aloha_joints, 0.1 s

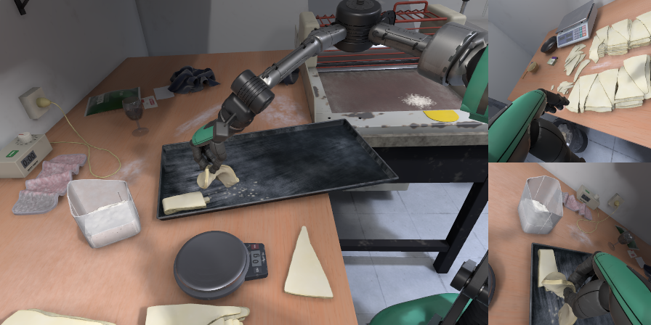R joints 38 101 -38 103 61 -72 79, 430 -592 958, -2 0 -100, 43 -90 -1, 0, tips 15 48 120, 16 61 126, 4 59 125, -12 53 122, -28 88 110. L joints 108 17 -80 85 -115 90 -114, 568 -25 1102, 0 0 -100, -100 0 0, 96, tips 15 12 123, 21 -106 124, 4 -106 125, -13 -107 122, -28 -104 102. Torso joints 238. Camera 720 -113 1388, -50 -62 -60, -75 66 -7
[1.890, 0.298, -1.398, 1.490, -2.006, 1.564, -1.985, 1.00, 0.015, 0.012, 0.123, 0.021, -0.106, 0.124, 0.004, -0.106, 0.125, -0.013, -0.107, 0.122, -0.028, -0.104, 0.102, 0.669, 1.762, -0.665, 1.803, 1.067, -1.263, 1.384, 0.00, 0.015, 0.048, 0.120, 0.016, 0.061, 0.126, 0.004, 0.059, 0.125, -0.012, 0.053, 0.122, -0.028, 0.088, 0.110, 0.238]

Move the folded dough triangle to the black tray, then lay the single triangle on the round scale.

[1.890, 0.297, -1.399, 1.491, -2.008, 1.563, -1.984, 1.00, 0.015, 0.012, 0.123, 0.021, -0.106, 0.124, 0.004, -0.106, 0.125, -0.013, -0.107, 0.122, -0.028, -0.104, 0.102, 0.696, 1.922, -0.818, 1.788, 1.171, -1.075, 1.330, 0.00, 0.019, 0.069, 0.108, 0.020, 0.037, 0.117, 0.005, 0.050, 0.121, -0.012, 0.054, 0.122, -0.028, 0.088, 0.110, 0.239]
